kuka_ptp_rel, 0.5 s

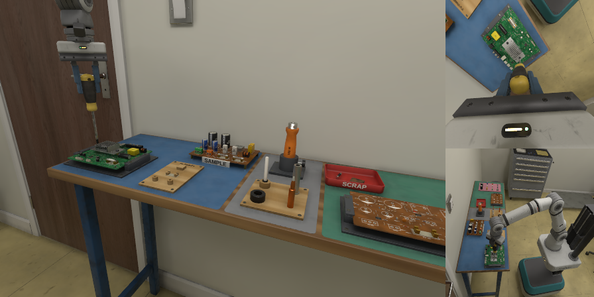R joints -11 23 87 -1 70 -38, 603 104 208, 0 -1 -100, -76 65 -1, 33. Torso joints 402. Base. Camera 11 -457 294, 91 26 -33, 28 -96 2

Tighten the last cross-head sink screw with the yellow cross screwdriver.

PTP_REL {A1 0.41, A2 0.11, A3 -0.18, A4 0.68, A5 -0.34, A6 -63.44}
GRIP(23.8)
